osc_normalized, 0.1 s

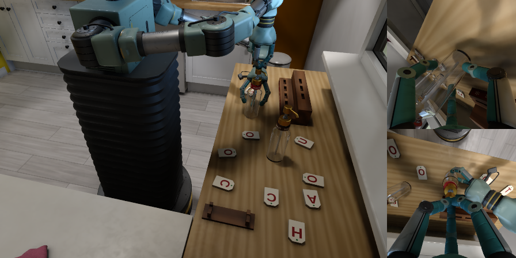R 529 93 239, 1 1 -100, 32 95 1, 0, tips 0 -5 146, 4 3 146, -5 3 146. L 531 107 57, -4 -69 -72, 3 72 -69, 58, tips 0 32 145, 33 -19 146, -36 -19 146. Base. Camera 513 -875 701, -19 74 -64, 97 24 0

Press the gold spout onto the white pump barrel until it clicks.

[0.001, -0.003, 0.015, 0.000, 0.000, 0.000, 0.19, 0.000, 0.021, -0.033, -0.020, -0.012, -0.052, 0.020, -0.009, -0.043, 0.000, 0.000, 0.000, 0.000, 0.000, 0.000, 0.42, 0.000, -0.104, -0.037, -0.116, 0.075, -0.080, 0.135, 0.084, -0.100, 0.000, 0.000, 0.000]
